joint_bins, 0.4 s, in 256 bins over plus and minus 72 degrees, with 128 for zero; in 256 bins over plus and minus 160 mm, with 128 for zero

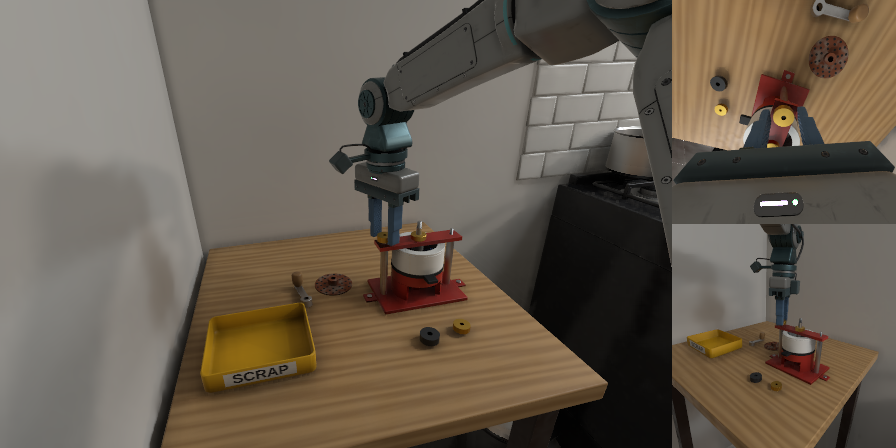R joints 33 40 47 84 -31 69 -95, 625 -38 136, 0 -1 -100, 92 39 0, 35. Torso joints 453. Camera 93 159 407, 90 -18 -41, -22 -98 -4

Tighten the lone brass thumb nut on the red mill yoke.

128 128 128 128 128 128 128 49 128
